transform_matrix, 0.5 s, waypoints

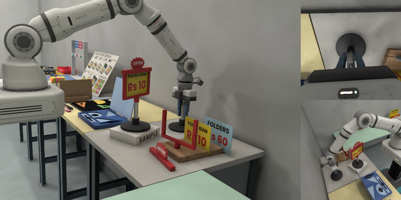R 701 -98 68, 0 0 -100, 7 -100 0, 28. Base. Camera -110 -1063 423, 53 81 -23, 84 -54 4
matrix: 0.997 0.072 -0.002 0.701 0.072 -0.997 -0.001 -0.098 -0.003 0.001 -1.000 0.068; gripper: 0.028
base: 0.000 0.000 0.000

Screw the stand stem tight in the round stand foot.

matrix: 0.576 0.817 -0.007 0.701 0.817 -0.576 0.003 -0.098 -0.002 -0.007 -1.000 0.068
